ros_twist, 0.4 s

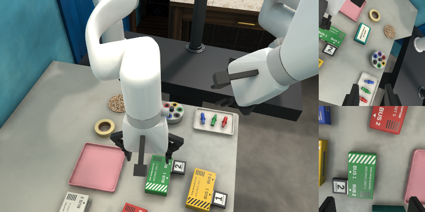R 614 15 119, 2 4 -100, 19 -98 -3, 89. L 478 162 254, -16 -59 -79, -77 -43 48, 35. Camera 961 149 719, -64 -19 -75, -29 96 0

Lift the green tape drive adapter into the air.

right_twist: {linear: {x: 0.075, y: 0.057, z: -0.055}, angular: {x: -0.07, y: 0.06, z: -0.17}}
right_gripper: {position: 0.089}
left_twist: {linear: {x: 0.014, y: -0.009, z: 0.007}, angular: {x: -0.08, y: 0.23, z: 0.37}}
left_gripper: {position: 0.030}
